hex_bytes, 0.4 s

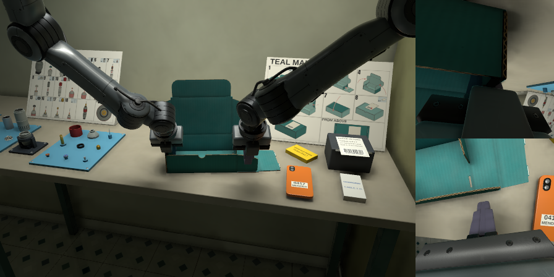R 106 469 777, 0 91 42, 100 0 0, 0. L -131 511 907, -1 81 58, -100 -2 0, 13. Base. Camera 543, -1 46 89, 100 2 0

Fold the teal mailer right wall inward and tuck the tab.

9068B19377E173180EFF18137FD81A800800800FEB800800800
